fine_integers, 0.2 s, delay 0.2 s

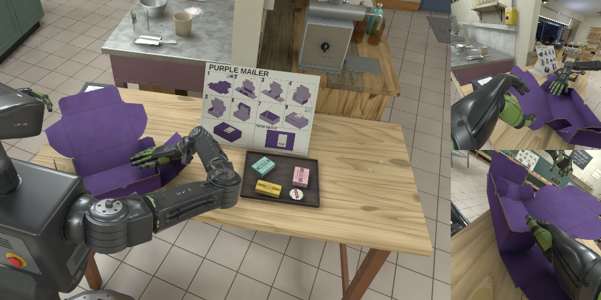R 469 -127 5, -19 18 -97, -7 98 20, 28, tips 55 104 74, 27 141 101, 4 153 102, -18 145 97, -40 123 85. L 437 265 195, -13 -75 -64, -90 36 -24, 51, tips 13 -14 124, 24 -79 125, 7 -81 125, -10 -40 66, -22 -39 60. Base. Camera -376 -567 1051, 70 17 -70, 28 -96 5
46904,-12681,461,1345,-29436,-2831,2848,5517,10356,7437,2651,14058,10065,413,15350,10190,-1772,14468,9749,-4008,12265,8486,43732,26492,19537,12589,-20844,8582,5131,1315,-1374,12396,2418,-7925,12527,651,-8085,12533,-978,-4044,6611,-2153,-3908,5983,0,0,0

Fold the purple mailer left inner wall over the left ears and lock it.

46902,-12753,286,1368,-29431,-2874,2920,5712,10265,7524,2695,14346,9688,406,15347,10194,-1768,14452,9762,-4041,12216,8570,39325,22108,19413,10512,-24032,4574,5183,1476,-1367,12449,2384,-7949,12514,648,-8092,12532,-983,-4060,6574,-2058,-3869,6008,5,-3,0
